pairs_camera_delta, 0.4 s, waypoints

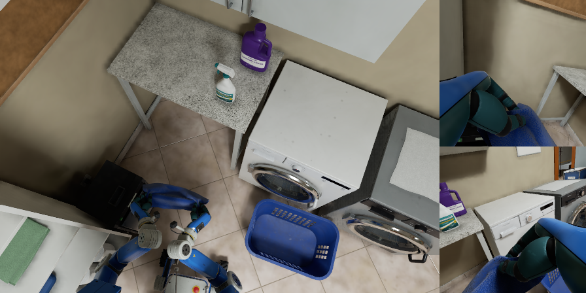R -91 254 1286, -19 -52 83, 97 -22 9, 0, tips 18 35 125, 17 52 125, 7 45 63. L -318 215 1300, 24 -51 83, 96 28 -10, 0, tips 16 -35 124, 16 -54 126, 7 -45 63. Base. Camera 2282, 1 -35 -94

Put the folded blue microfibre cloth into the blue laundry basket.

R: position x=-3 y=-1 z=+1 rotation rx=-0.1 ry=+0.1 rz=+0.0 thumb thumb_x=+3 thumb_y=+42 thumb_z=-23 index index_x=+8 index_y=-38 index_z=-25 middle middle_x=+0 middle_y=+0 middle_z=+0 | L: position x=-3 y=-1 z=+2 rotation rx=-0.1 ry=+0.1 rz=+0.0 thumb thumb_x=+5 thumb_y=-40 thumb_z=-22 index index_x=+9 index_y=+39 index_z=-25 middle middle_x=+0 middle_y=+0 middle_z=+0 | base forward=+3 left=-21 turn_left=-0.3
